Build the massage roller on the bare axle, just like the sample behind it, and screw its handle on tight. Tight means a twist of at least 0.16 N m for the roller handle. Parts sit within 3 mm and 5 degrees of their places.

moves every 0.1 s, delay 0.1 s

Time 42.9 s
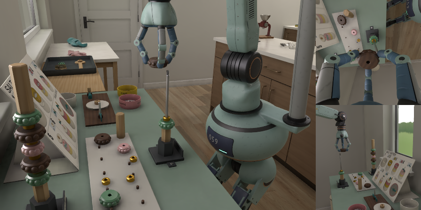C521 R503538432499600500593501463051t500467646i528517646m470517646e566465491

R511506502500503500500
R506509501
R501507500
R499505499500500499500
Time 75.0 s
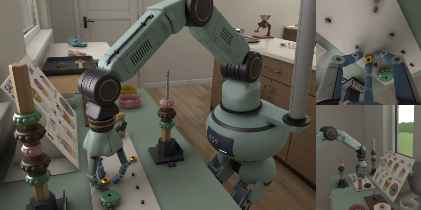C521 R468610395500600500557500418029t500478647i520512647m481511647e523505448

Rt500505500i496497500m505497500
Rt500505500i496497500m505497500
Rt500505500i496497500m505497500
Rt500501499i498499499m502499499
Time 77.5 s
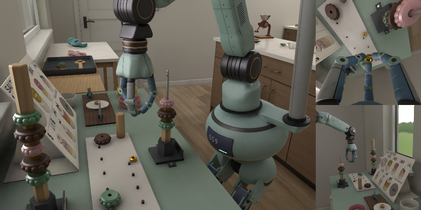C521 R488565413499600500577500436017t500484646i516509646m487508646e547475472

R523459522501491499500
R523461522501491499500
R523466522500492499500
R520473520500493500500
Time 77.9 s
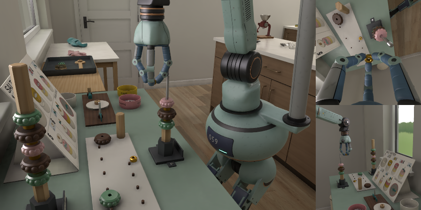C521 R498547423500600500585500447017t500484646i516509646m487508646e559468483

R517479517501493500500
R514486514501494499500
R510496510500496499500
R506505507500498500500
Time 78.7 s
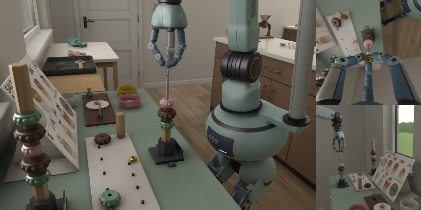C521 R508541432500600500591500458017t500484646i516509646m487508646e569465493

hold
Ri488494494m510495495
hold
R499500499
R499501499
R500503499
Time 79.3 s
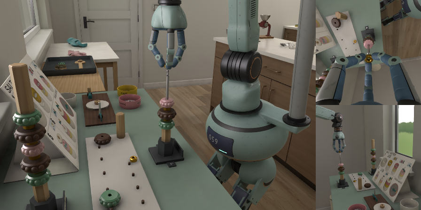C521 R508541432500600500591500458017t500484646i516509646m487508646e569465493

R500504500
R500504500
R500504500
R500505500
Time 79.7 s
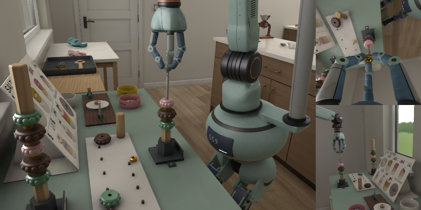C521 R508542432500600500591500458017t500484646i516509646m487508646e569465493

R500505500
R500505500
R500504500
R500503500
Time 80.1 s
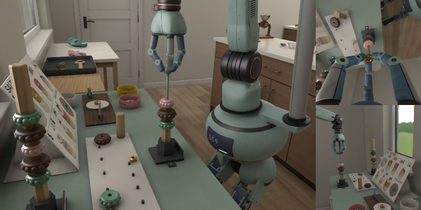C521 R508545432500600500591500458017t500484646i516509646m487508646e568465493

R500501500
hold
hold
R500503500
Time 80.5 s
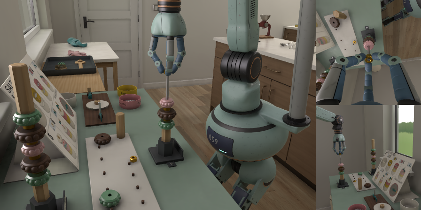C521 R508545432500600500591500458017t500484646i516509646m487508646e568465492

R500506500
R500512500
R500518500
R500522500
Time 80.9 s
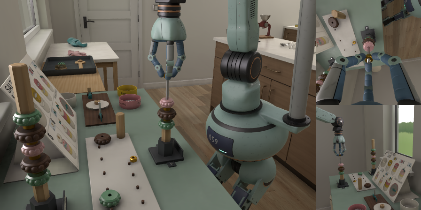C521 R508549432500600500591500458017t500484646i516509646m487508646e568465492

R500523500
R500522500
R500519500
R500515500
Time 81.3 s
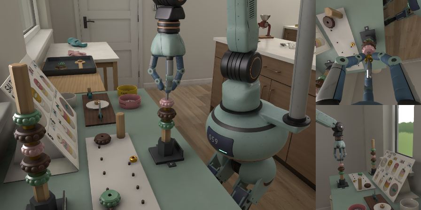C521 R508559432500600500591500458017t500484646i516509646m487508646e566466490

R500511500i487494493
R500508500
R500505500t500506498i490496496m507496497
Rt500502499i497498499m503499499
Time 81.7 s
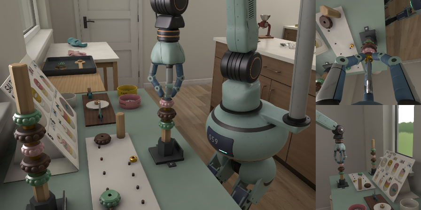C521 R508564432500600500591500458017t500484646i515509646m486508646e564466489

Rt500499500i502500500m500501500
Rt500497500i503501500m498502500
Rt500495500i504502500m496503500
hold
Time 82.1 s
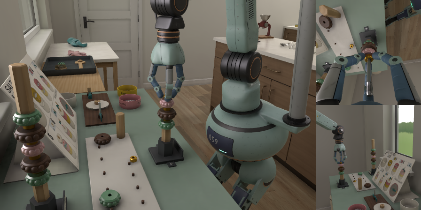C521 R508564432500600500591500458022t500482647i518510647m485509647e564466488

Rt500497500m497502500
Rm498501500
Rt500499500
hold
Rm499500500
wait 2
R500495500
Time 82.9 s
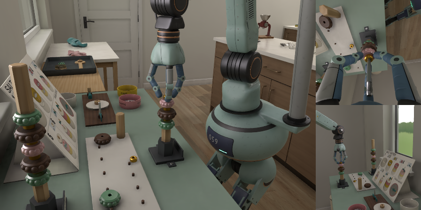C521 R508564432500600500591500458029t500477647i520511647m480511647e564466488

R500487500
R500476500
R500467500t500494500i505503500m495503500
R500463500t500482500i515509500m485509500
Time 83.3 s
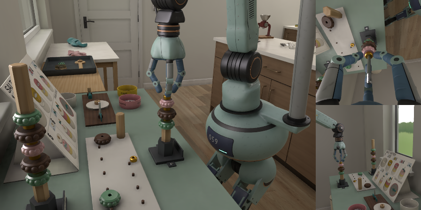C521 R508558432500600500591500458030t500477647i520511647m480511647e566466490

R499465501t500481500i516510500m484509500
R497473502i512507500
R493482504500501500500
R487495507500503500500
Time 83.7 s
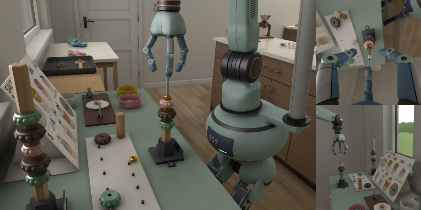C521 R507544432500600500591500458065t500459647i535520647m466520647e568465493

R482508510501504499500
R475522512501506500500
R469531513500509500500
R465535512500512500500
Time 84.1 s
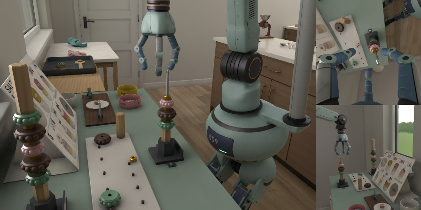C521 R500546436500600500588500452068t500457647i537521647m464521647e566466490

R462537511500513501500
R462537510500514501500
R463538510500514501500
R463539509500514501500
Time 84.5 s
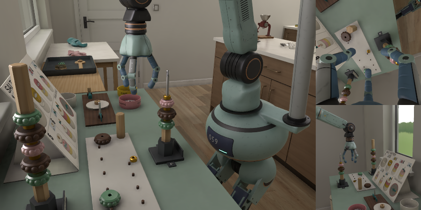C521 R484562441501600500577499436069t500457647i537521647m463521647e554469483

R463538509500514501500
R463538509500514501500
R464537509500513501500
R468534508500512501500
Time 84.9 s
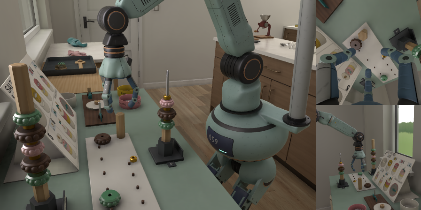C521 R468579446501600500562500422069t500457647i537521647m463521647e538477478

R474530506500510501500
R482527504500507500500
R490523502500504500500
R496516501500502501500
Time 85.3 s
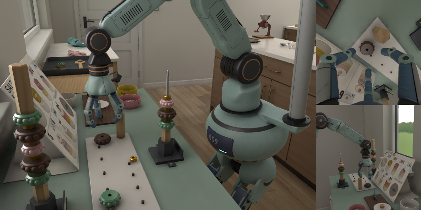C521 R456593449501600500550499413069t500457647i537521647m463521647e526486475

R499510500
R500505500
hold
hold
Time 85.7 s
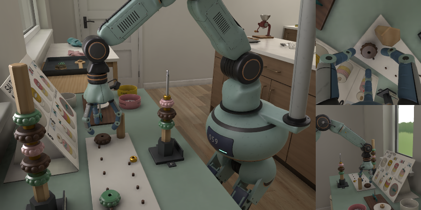C521 R455598449500600500548500412069t500457647i537521647m463521647e524488475

hold
R500502500
R501505500
R501510500
R502514500
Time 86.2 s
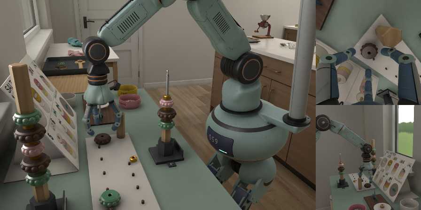C521 R455599449500600500548500412069t500457647i537521647m463521647e523488474

R502516500
R501516500
R500514500
R500511500
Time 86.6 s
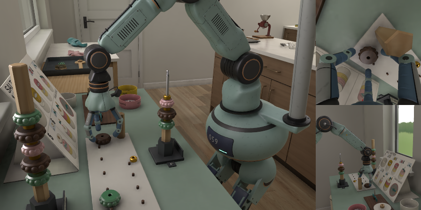C521 R456605449500600500548500412069t500457647i537521647m463521647e521490473

R500507500
R500504500
hold
hold
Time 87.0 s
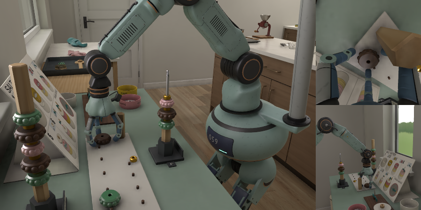C521 R456609449500600500548500412069t500457647i537521647m463521647e520492473

Rt500505500i495497500m505497500
hold
Rt500505500
Rt500505500i495497500m505497500
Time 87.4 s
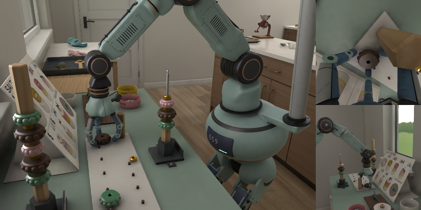C521 R456609449500600500548500412060t500461647i533519647m467519647e520492473

Rt500505500i495497500m505497500
Rt500505500i495497500m505497500
Rt500501499i498499499m502499499
Rt500504499i494497498m506497498
Rt500508497i489494496m511494496
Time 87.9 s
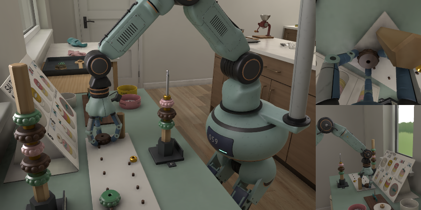C521 R456609449500600500548500412053t500465647i530517647m470517647e520492473

Rt500510498i488493496m512493496
hold
hold
R500495500t500511497i485492495m515492495
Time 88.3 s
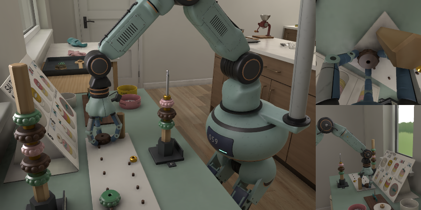C521 R456609449500600500548500412051t500466647i529517646m471517646e520492473

R501488500t500512496i484491494m516491494
R503479498500498500500
R507470495500496500500
R514461490500493500500
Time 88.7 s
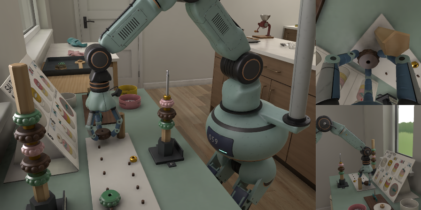C521 R457602448500600500550500413051t500467646i529517646m471517646e522489474

R521457487500491500500
R526457486500490500500
R528457487500490499500
R528457490500490499500
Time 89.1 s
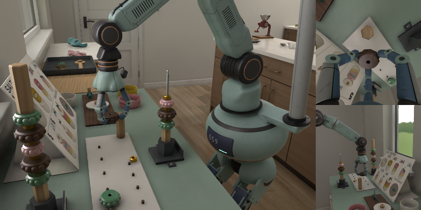C521 R466584443499600500561500421051t500467646i529517646m471517646e534480476

R529457491500490499500
R530457491500490499500
R530459492500490499500
R529459492500490500500
